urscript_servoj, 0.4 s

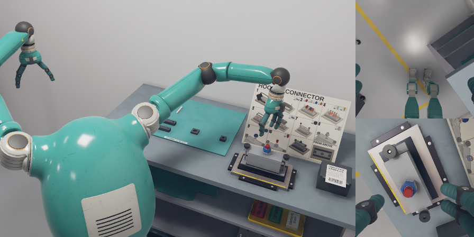R joints 132 97 66 74 72 100 104, -117 -700 211, 0 1 -100, 28 -96 -1, 69, tips 0 -46 146, 12 39 147, -12 40 147. L joints 129 45 -75 64 -71 108 -40, 552 98 274, 0 0 -100, 0 -100 0, 126, tips 0 75 145, 12 -74 147, -12 -74 147. Torso joints 435. Base. Camera -999 208 1031, 73 -40 -55, -46 -89 4
servoj([2.3101, 1.6849, 1.1552, 1.2891, 1.2498, 1.7476, 1.8119]) # right
rq_move(115) # right
set_thumb([0.000, -0.046, 0.146]) # right
set_index([0.012, 0.039, 0.147]) # right
set_middle([-0.012, 0.040, 0.147]) # right
servoj([2.2548, 0.7900, -1.3090, 1.1138, -1.2455, 1.8812, -0.6913]) # left
rq_move(0) # left
set_thumb([0.000, 0.075, 0.145]) # left
set_index([0.012, -0.074, 0.147]) # left
set_middle([-0.012, -0.074, 0.147]) # left
set_torso([0.435])
set_base([0.000, 0.000, 0.0000])

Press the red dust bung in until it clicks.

servoj([2.2923, 1.6225, 1.1044, 1.3145, 1.2473, 1.8285, 1.8213]) # right
rq_move(68) # right
set_thumb([0.000, -0.056, 0.145]) # right
set_index([0.012, 0.054, 0.147]) # right
set_middle([-0.012, 0.054, 0.147]) # right
